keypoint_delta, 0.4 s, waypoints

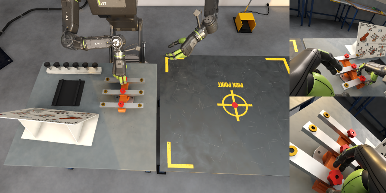R -147 861 563, -1 100 0, -2 0 -100, 43, tips 15 18 124, 24 76 125, 6 76 125, -10 40 66, -22 39 60. L 111 672 603, -80 57 17, 21 0 98, 44, tips 15 -17 124, 24 -76 125, 7 -76 125, -10 -40 66, -21 -39 60. Base. Camera 965, -2 89 45, 100 3 0

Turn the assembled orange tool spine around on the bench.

R500500500500499487500499513t500507500i500491500m500493500l501500500 L500500500499500495501500504t500499500i500500500m500500500r500500500l500500500 B500500500
